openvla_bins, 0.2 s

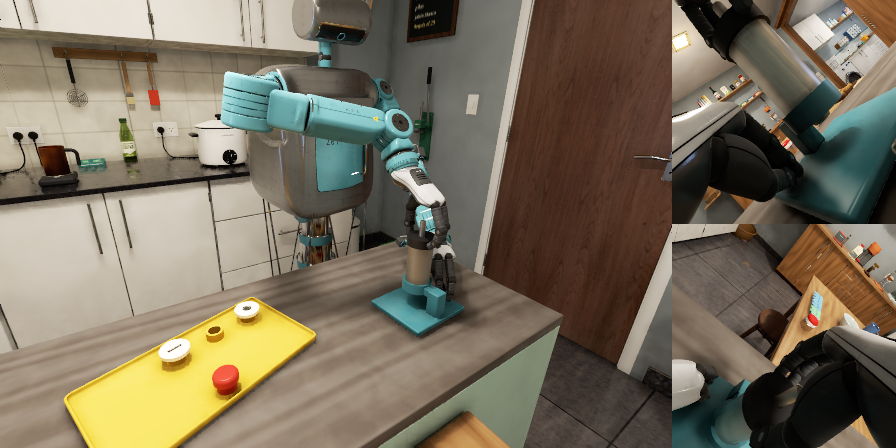R 174 25 676, 0 93 37, 48 32 -82, 53, tips 15 11 125, 24 79 125, 7 79 125. L 234 155 741, -2 95 -30, 2 30 95, 0, tips 13 -48 122, 22 -51 126, 4 -51 127. Base. Camera 437, 1 -93 -36

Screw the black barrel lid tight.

127 129 128 127 201 156 100 128 128 128 128 128 128 127 129 128 128 128 128 128 128 128 0 128 128 128 128 128 128 128 128 128 128 128 128
